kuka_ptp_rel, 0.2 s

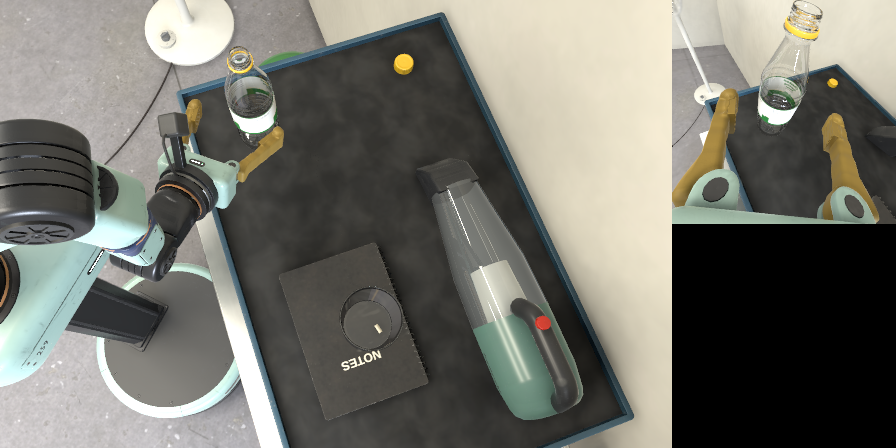R joints -36 50 136 -58 -68 -6, 196 316 1095, -10 90 -43, 99 10 0, 100. Torso joints 919. Camera 449 81 1750, -11 25 -96, 90 43 1

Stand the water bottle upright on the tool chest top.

PTP_REL {A1 2.86, A2 -3.71, A3 4.21, A4 -1.07, A5 1.00, A6 -0.66}
